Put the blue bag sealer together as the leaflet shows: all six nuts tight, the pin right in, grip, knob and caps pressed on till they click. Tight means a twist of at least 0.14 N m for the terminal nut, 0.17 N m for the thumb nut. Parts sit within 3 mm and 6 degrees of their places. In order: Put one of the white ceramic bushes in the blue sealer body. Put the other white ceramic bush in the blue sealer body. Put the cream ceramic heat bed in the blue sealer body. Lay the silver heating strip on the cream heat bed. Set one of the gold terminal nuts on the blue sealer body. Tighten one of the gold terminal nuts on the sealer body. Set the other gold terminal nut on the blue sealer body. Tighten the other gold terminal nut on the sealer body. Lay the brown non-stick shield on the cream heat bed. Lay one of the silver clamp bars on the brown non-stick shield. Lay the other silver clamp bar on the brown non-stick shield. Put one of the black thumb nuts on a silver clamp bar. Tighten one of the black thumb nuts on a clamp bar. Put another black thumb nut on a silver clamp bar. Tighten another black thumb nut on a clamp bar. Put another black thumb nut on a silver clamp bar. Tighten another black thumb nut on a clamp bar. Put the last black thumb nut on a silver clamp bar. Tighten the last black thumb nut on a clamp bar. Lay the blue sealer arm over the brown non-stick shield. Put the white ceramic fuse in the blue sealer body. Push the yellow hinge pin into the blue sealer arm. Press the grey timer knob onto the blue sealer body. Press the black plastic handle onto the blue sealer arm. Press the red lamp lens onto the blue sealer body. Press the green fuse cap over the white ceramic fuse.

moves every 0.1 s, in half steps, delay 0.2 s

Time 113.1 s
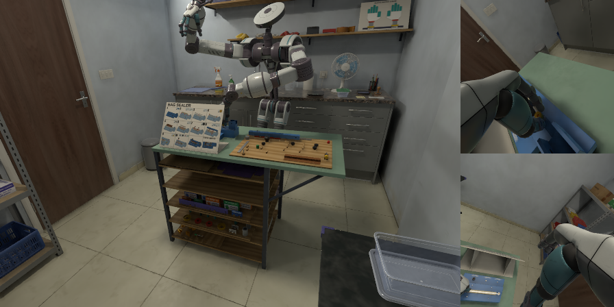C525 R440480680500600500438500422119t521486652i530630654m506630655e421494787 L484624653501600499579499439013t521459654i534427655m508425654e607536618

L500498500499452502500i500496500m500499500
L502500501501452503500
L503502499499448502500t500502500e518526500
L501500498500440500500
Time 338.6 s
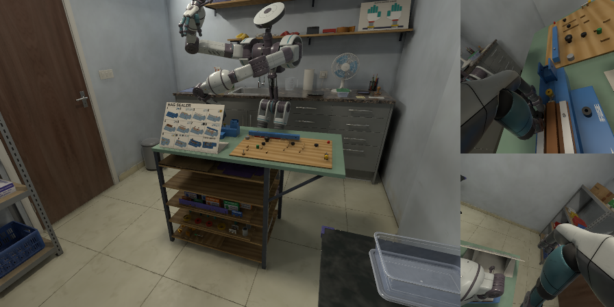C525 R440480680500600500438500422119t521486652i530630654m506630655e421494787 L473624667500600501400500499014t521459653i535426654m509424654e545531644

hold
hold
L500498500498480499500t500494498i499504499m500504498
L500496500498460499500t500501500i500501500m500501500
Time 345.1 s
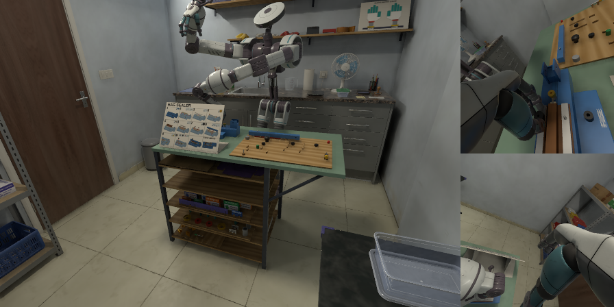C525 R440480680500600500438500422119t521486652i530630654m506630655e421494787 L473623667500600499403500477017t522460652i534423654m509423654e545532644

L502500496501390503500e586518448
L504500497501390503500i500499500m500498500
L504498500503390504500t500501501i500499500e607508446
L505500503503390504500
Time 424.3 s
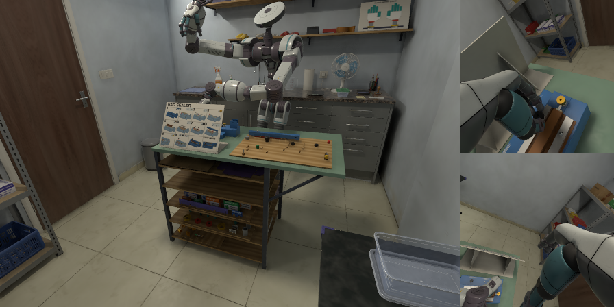C525 R440480680500600500438500422119t521486652i530630654m506630655e421494788 L441624663502600498581500558015t522460653i534425655m508424654e571571642

L499500497504574500500e512460475
L499500497504570500500
L499498497504566502500
L501500498504568500500
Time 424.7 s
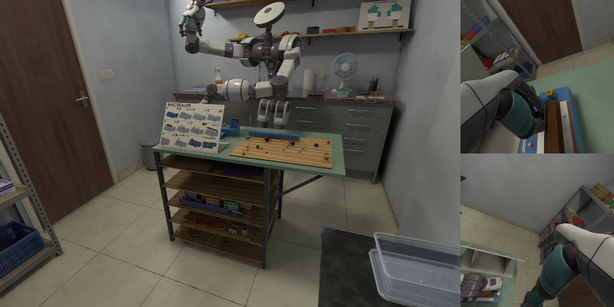C525 R440480680500600500438500422119t521486652i530630654m506630655e421494788 L441624663501600498600499503015t521460653i534426655m509425654e577563635

L499500497503568499500
L499500497503566499500
L500500500503548499500
L500500500503524499500
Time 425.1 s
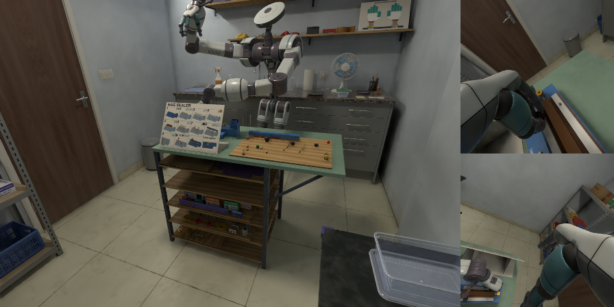C525 R440480680500600500438500422119t521486652i530630654m506630655e421494788 L441624663500600499586499449015t521460653i534426655m509425654e572559636

hold
hold
L500500500500496500500t500487496i499508497m500504498
L500498500500480500500t500494498i499504499m500502499
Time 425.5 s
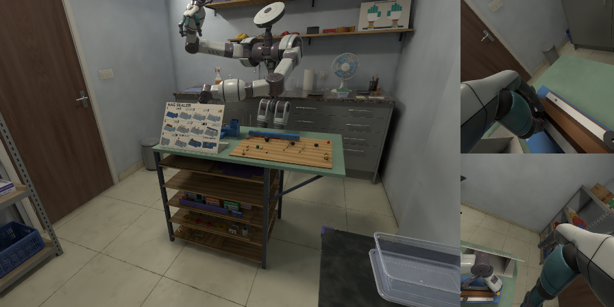C525 R440480680500600500438500422119t521486652i530630654m506630655e421494788 L441623663500600500577500436015t521460653i534426655m509425654e570560637

L500498500500464500500t501500500i500499500m500501500
L500496500499448502500t501500500m499500500e530504488
L498496499499438502500t501500500i500499500m500499500
L499496502499434502500t500501500i500499500
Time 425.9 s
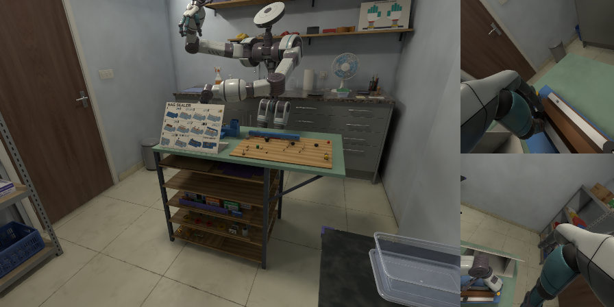C525 R440480680500600500438500422119t521486652i530630654m506630655e421494788 L441623663501600500585499447016t521461653i534425655m509424654e572560636

L500498500499432502500i500498500m500498500
L500502500499430502500t500504500i499495500m500496500
L499502502497422501500t500503500
L501500503497414501500i500497499
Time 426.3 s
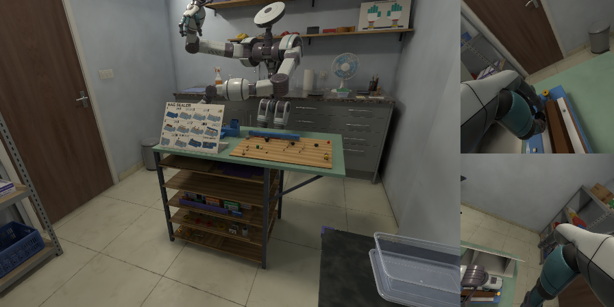C525 R440480680500600500438500422119t521486652i530630654m506630655e422494788 L441623663501600500600499499020t521463654i534423655m509422654e578563635

L500500504497404501500e461540539
L500502504496396498500
L498504504496392498500e421536566
L498504504496394498500i500501500
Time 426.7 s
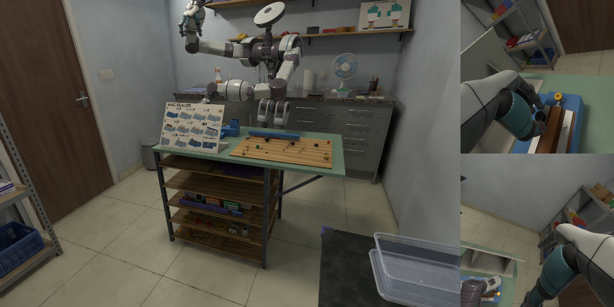C525 R440480680500600500438500422119t521486652i530630654m506630655e421494788 L441623663500600502585499552025t521465654i534419655m509419654e574570640

L498504504495404497500e416522575
L500504504495422496500
L501502503495456496500t500499500
hold
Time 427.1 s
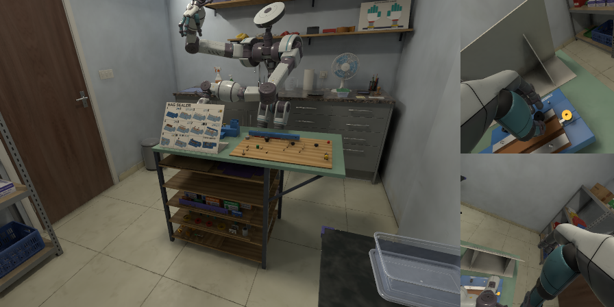C525 R440480680500600500438500422119t521486652i530630654m506630655e421494787 L441624663499600502526499597025t521465653i534420654m509419654e559577654

hold
hold
hold
Lt500499500
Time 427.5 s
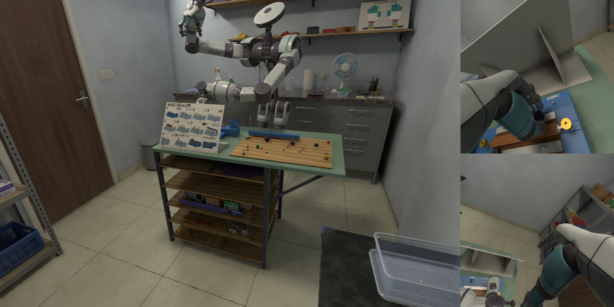C525 R440480680500600500438500422119t521486652i530630654m506630655e421494788 L441624663500600500507500600024t521464653i534420654m509419654e553578659

Lt500495500i500503500m500504500
Lt500494500i500505500m500505500
Lt500494500m500505500
Lt500499500i499500500m500502500
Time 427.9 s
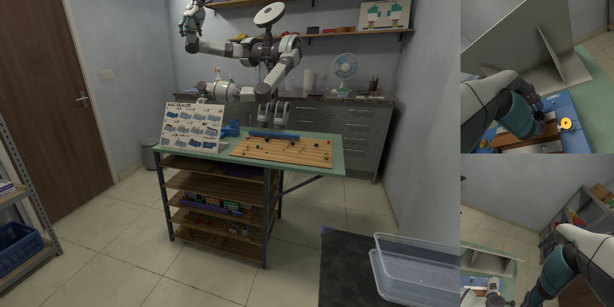C525 R440480680500600500438500422119t521486652i530630654m506630655e421494788 L441624663500600500507500600022t521463653i534420654m509420655e553578659

Lt501494498i499502499m500502499
Lt501489496i499505498m500504497
Lt501485495i499507498m500506497
hold
L501500498500508500500i499507498
L498502499500524500500
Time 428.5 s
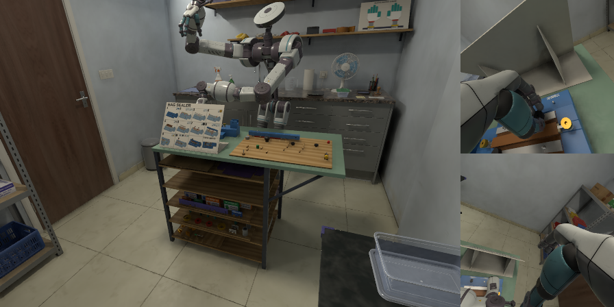C525 R440480680500600500438500422119t521486652i530630654m506630655e421494788 L441624663501600500507500600015t521459653i533423654m509423654e553578659

L498500499500546500500e538488459
L501500498502570501500
L501500498502590501500e574476431
L500498496502602501500
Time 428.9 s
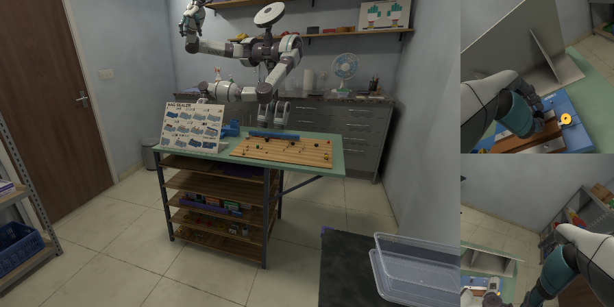C525 R440480680500600500438500422119t521486652i530630654m506630655e421494787 L441624663501600499524501597015t521459653i533423654m509423654e557577655

L500498496504602502500e574462436
L499500497504596502500
L499498497504588502500
L499500497504580502500
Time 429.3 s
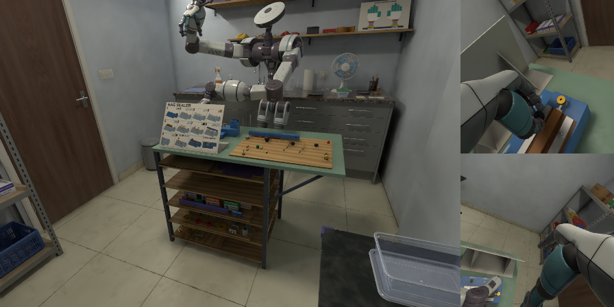C525 R440480680500600500438500422119t521486652i530630654m506630655e421494788 L441624663501600499581500559015t521459653i533424654m509424654e572570641

L498500499504572502500
L498498499504568500500
L498498499504566500500
L497500501504566500500
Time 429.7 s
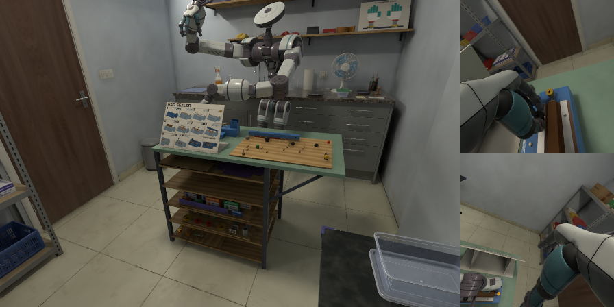C525 R440480680500600500438500422119t521486652i530630654m506630655e421494788 L441624663501600498600499503015t521459653i533424654m509424654e577563635

L497500501502566501500
L499500502502566501500
L499500502503552499500
L499500502503526499500
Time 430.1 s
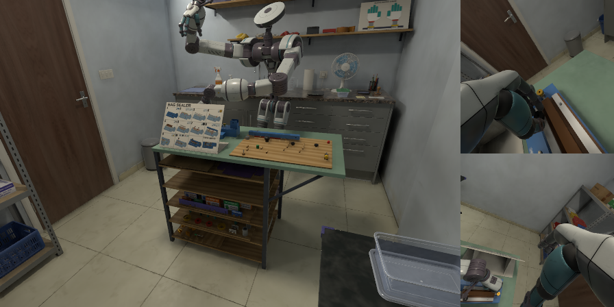C525 R440480680500600500438500422119t521486652i530630654m506630655e421494788 L441624663500600499590499456015t521459653i533424654m509424654e574559635

hold
hold
L499498502500484500500t501490498i500504499m500504499e506490492
L499498502500466500500t500497499i500501499m500501499
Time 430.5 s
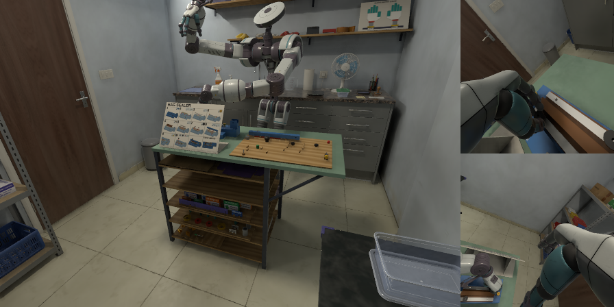C525 R440480680500600500438500422119t521486652i530630654m506630655e421494788 L441624663500600500577500436015t521459653i533424654m509424654e570560637

L498496504500450500500t501500500i500499500m500499500e529500485
L499496502500438500500t501500500
L499496502499434502500t501500500i500498500m500499500
L500498500499432502500t501500499m500499500
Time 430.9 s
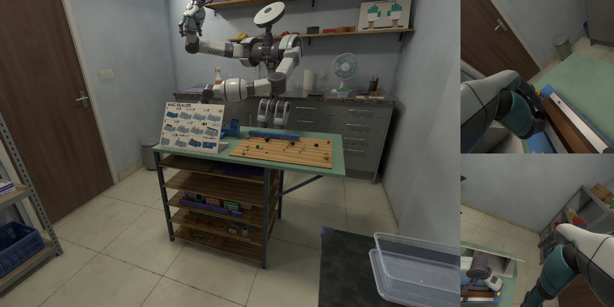C525 R440480680500600500438500422119t521486652i530630654m506630655e421494788 L441623663501600500589499455017t521461653i534423654m509423654e574559635

L501502503499430502500t500502499i500497500m500498500
L499502502497426501500i500499501
L499500502497418501500t500503500
L499500502497410501500m500499500
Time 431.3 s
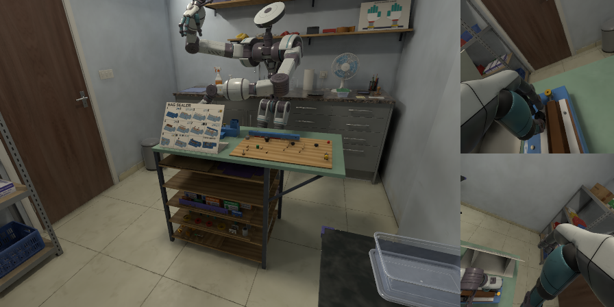C525 R440480680500600500438500422119t521486652i530630654m506630655e421494788 L441623663501600501600499503019t521461653i534421654m509422654e577561634

L499500502497406501500t500501501i500499500e450540547
L498502504496402498500m500499501
L498504504496400498500e423530567
L500506504496400498500m500499500
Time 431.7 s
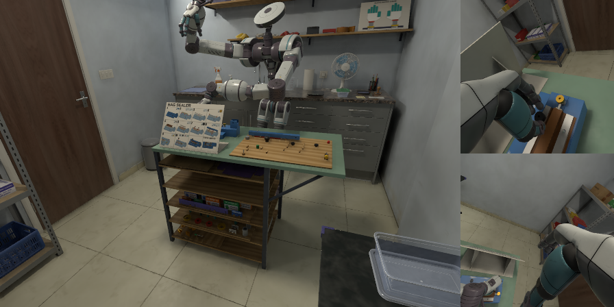C525 R440480680500600500438500422119t521486652i530630654m506630655e421494787 L441623663499600502578499562023t521464653i534420655m509421654e572570641

L499504502495410496500e420518572
L499504502495424496500
L499502502495450496500
L499502502497478496500
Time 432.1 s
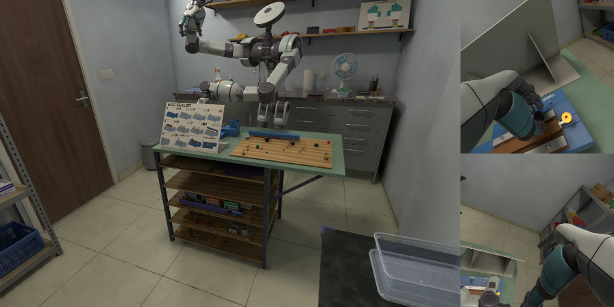C525 R440480680500600500438500422119t521486652i530630654m506630655e421494788 L441624663499600502519499598024t521464653i534419655m509420654e557577655

hold
L503500499
Lt500498500i500502500
Lt500495500i500505500m500504500
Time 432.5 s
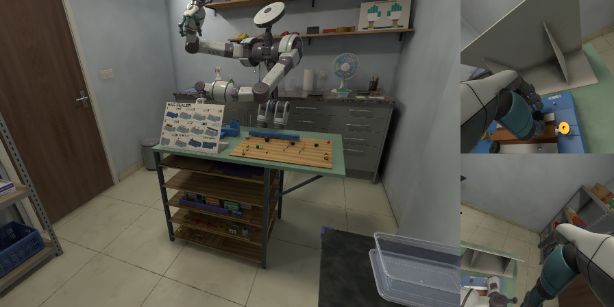C525 R440480680500600500438500422119t521486652i530630654m506630655e421494788 L440624663500600500496500600024t521464653i534419655m509419654e551578662

Lt500494500i500506500m500505500
Lt500494500i500506500m500505500
Lt501498499i500502499m500500499
Lt501493497i499504498m500502498
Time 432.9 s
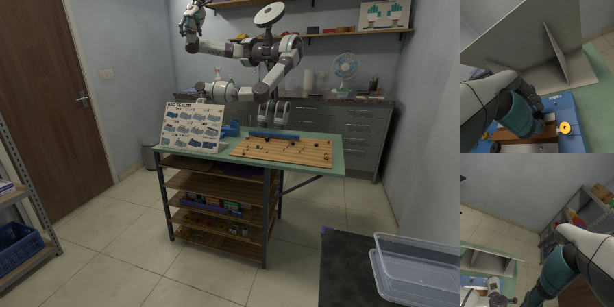C525 R440480680500600500438500422119t521486652i530630654m506630655e421494788 L441624663500600500496500600018t521461654i534423655m509422655e551578662

Lt502487496i499506498m500505498
Lt502485496i499507498m500506498
hold
L500498500500510500500i498507498m499506498
L500498500500524500500
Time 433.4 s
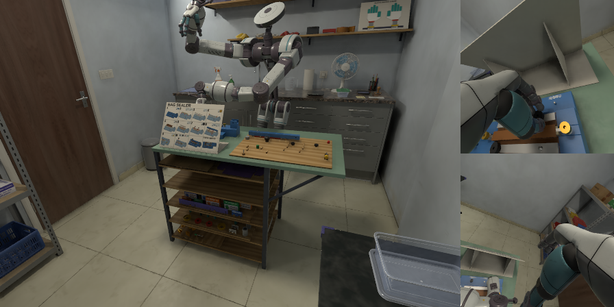C525 R440480680500600500438500422119t521486652i530630654m506630655e421494788 L441624663500600500496500600015t521459653i534424655m509423654e551578662

L500498500500546500500t501487496e538488459
L502498501502568501500
L503498499502586501500e572478431
L504498497502598501500
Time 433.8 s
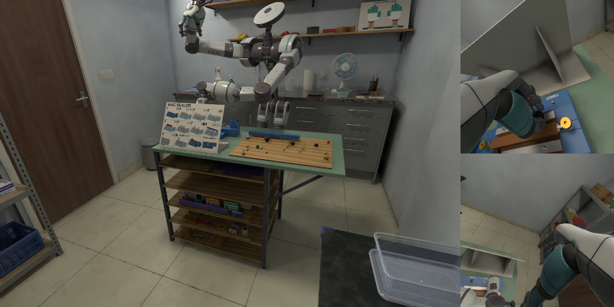C525 R440480680500600500438500422119t521486652i530630654m506630655e421494788 L441624663501600499514500599015t522459653i533424655m508423654e555576657

L502498496502600501500e578466431
L502498496504598502500
L500496496504590502500
L500498496504582502500e536464462
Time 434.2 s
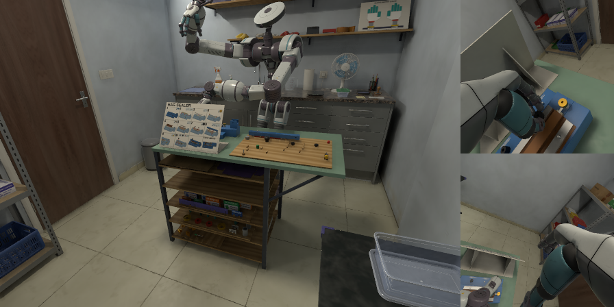C525 R440480680500600500438500422119t521486652i530630654m506630655e421494788 L441624663501600498573500568015t522459653i533424655m508424654e569571643

L499498497504574500500
L499498497504568500500
L499500497504564500500
L499500497504564502500
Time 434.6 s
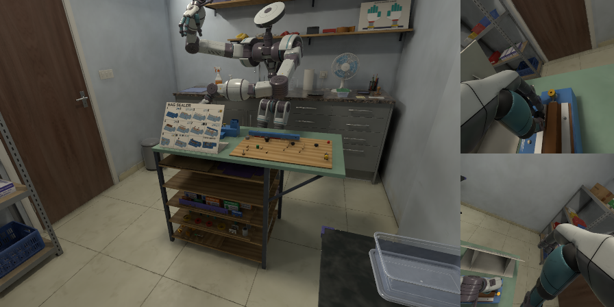C525 R440480680500600500438500422119t521486652i530630654m506630655e421494788 L441624663501600498599499513014t522459653i533424655m508424654e577563635

L498498499504564502500t499487496i499508497
L498500499503566499500
L498500499503566499500
L498500499503564499500
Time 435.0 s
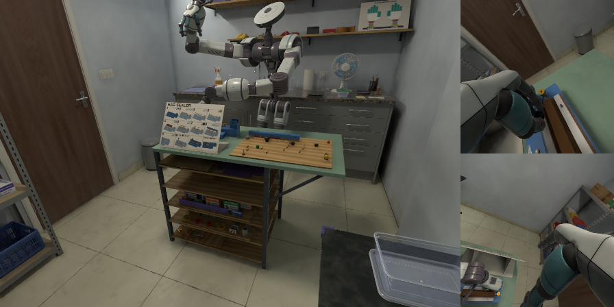C525 R440480680500600500438500422119t521486652i530630654m506630655e421494788 L441624663500600499594500466014t522459653i533424655m508424654e576559634

L498500499503544499500
L500500500503520499500
hold
hold
